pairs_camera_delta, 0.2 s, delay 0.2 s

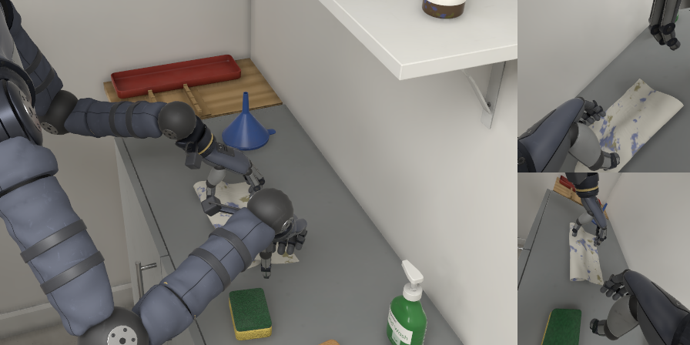R 23 155 1398, -3 81 59, 25 -57 79, 50, tips 15 14 125, 21 80 126, 4 79 126, -13 79 122, -28 82 109. L -52 56 1597, -1 80 60, -98 10 -15, 70, tips 15 -4 124, 21 -89 125, 4 -89 125, -12 -90 122, -27 -88 110. Base. Camera 1067, 1 -80 -60

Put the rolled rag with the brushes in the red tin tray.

R: position x=-5 y=+9 z=-15 rotation rx=+1.5 ry=-2.7 rz=-3.7 grip=-1 thumb thumb_x=+0 thumb_y=+0 thumb_z=+0 index index_x=+0 index_y=+0 index_z=+0 middle middle_x=+0 middle_y=+0 middle_z=+0 ring ring_x=+0 ring_y=+0 ring_z=+0 little little_x=+0 little_y=+0 little_z=+0 | L: position x=-7 y=+10 z=-9 rotation rx=+1.0 ry=+0.3 rz=-1.8 grip=-1 thumb thumb_x=+0 thumb_y=+0 thumb_z=+0 index index_x=+0 index_y=+0 index_z=+0 middle middle_x=+0 middle_y=+0 middle_z=+0 ring ring_x=+0 ring_y=+0 ring_z=+0 little little_x=-1 little_y=-4 little_z=-1 | base forward=+0 left=+0 turn_left=+0.0
